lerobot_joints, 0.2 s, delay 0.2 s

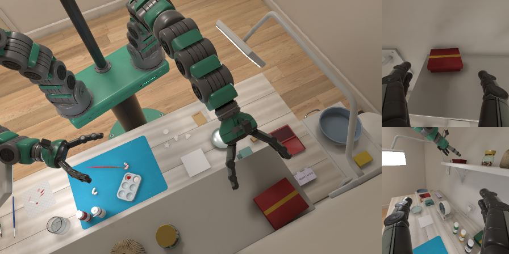R joints 41 3 23 34 50 18 -48, 532 -242 1171, 67 74 -7, 74 -66 13, 126, tips 0 -75 146, 12 74 147, -12 74 147. L joints 9 11 -11 12 18 12 85, 896 86 1296, 89 -10 -44, -15 -98 -9, 126, tips 0 74 145, 12 -74 147, -12 -74 147. Camera 972 -145 1938, -38 24 -89, 61 79 -5
{"right_j1.pos": 41.3, "right_j2.pos": 2.8, "right_j3.pos": 23.5, "right_j4.pos": 33.7, "right_j5.pos": 50.3, "right_j6.pos": 18.5, "right_j7.pos": -48.5, "right_grip.pos": 100, "right_thumb_x.pos": 0.0, "right_thumb_y.pos": -74.9, "right_thumb_z.pos": 145.6, "right_index_x.pos": 11.5, "right_index_y.pos": 73.6, "right_index_z.pos": 146.7, "right_middle_x.pos": -11.5, "right_middle_y.pos": 73.6, "right_middle_z.pos": 146.7, "left_j1.pos": 8.7, "left_j2.pos": 10.5, "left_j3.pos": -11.3, "left_j4.pos": 11.7, "left_j5.pos": 18.4, "left_j6.pos": 11.8, "left_j7.pos": 85.0, "left_grip.pos": 100, "left_thumb_x.pos": 0.0, "left_thumb_y.pos": 74.3, "left_thumb_z.pos": 145.4, "left_index_x.pos": 11.5, "left_index_y.pos": -73.6, "left_index_z.pos": 146.7, "left_middle_x.pos": -11.5, "left_middle_y.pos": -73.7, "left_middle_z.pos": 146.6}

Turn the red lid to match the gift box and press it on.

{"right_j1.pos": 41.4, "right_j2.pos": 2.8, "right_j3.pos": 23.5, "right_j4.pos": 33.7, "right_j5.pos": 50.3, "right_j6.pos": 18.4, "right_j7.pos": -48.5, "right_grip.pos": 100, "right_thumb_x.pos": 0.0, "right_thumb_y.pos": -74.9, "right_thumb_z.pos": 145.6, "right_index_x.pos": 11.5, "right_index_y.pos": 73.6, "right_index_z.pos": 146.8, "right_middle_x.pos": -11.5, "right_middle_y.pos": 73.6, "right_middle_z.pos": 146.8, "left_j1.pos": 4.1, "left_j2.pos": 6.9, "left_j3.pos": -9.4, "left_j4.pos": 16.2, "left_j5.pos": 21.5, "left_j6.pos": 10.1, "left_j7.pos": 79.6, "left_grip.pos": 100, "left_thumb_x.pos": 0.0, "left_thumb_y.pos": 74.0, "left_thumb_z.pos": 145.4, "left_index_x.pos": 11.5, "left_index_y.pos": -72.8, "left_index_z.pos": 146.7, "left_middle_x.pos": -11.5, "left_middle_y.pos": -73.6, "left_middle_z.pos": 146.7}
